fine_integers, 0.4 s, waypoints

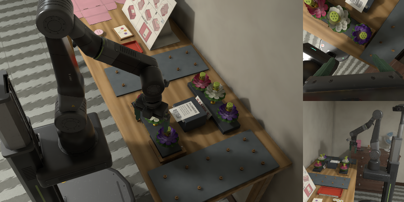R 340 -125 1010, 0 0 -100, 66 -75 0, 110. Base. Camera 65 -868 2060, 23 61 -76, 94 -34 0
34019,-12505,101021,-29384,-11089,5,11000,0,0,0

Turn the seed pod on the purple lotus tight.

done
